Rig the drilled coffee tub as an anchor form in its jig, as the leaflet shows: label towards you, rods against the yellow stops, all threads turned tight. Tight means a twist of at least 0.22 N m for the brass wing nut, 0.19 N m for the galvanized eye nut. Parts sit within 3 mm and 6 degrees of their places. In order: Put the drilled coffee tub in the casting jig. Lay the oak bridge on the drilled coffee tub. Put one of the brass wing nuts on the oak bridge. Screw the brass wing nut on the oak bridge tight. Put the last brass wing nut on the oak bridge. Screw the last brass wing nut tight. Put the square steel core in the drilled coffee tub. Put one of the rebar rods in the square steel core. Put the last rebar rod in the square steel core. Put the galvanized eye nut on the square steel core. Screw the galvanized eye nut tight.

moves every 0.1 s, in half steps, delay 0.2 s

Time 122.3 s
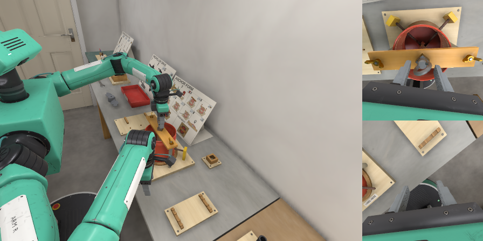C535 R485652356511599500497500400059e458603266 L489638435500600499543499410050e428590505

L496498502500396500500
L498498502500398498500
L498498502500396500500
L496498500500398500500e496478494
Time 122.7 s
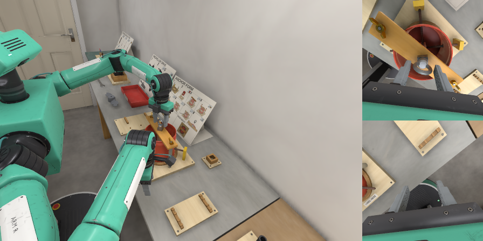C535 R485652356511599500497500400059e458603266 L489638435500600499593500464050e426586505

L496498500500398500500
L496498502500424498500
L498498502500464498500
L498498502500490500500
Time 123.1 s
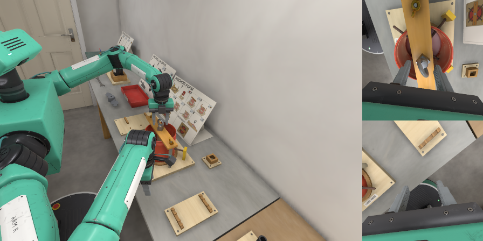C535 R485652356511599500497500400059e458603266 L488638435500600499596500526050e426582504

L498498502500500500460
L498498500500500500460
L496498500500500500460
L496498502500500500480
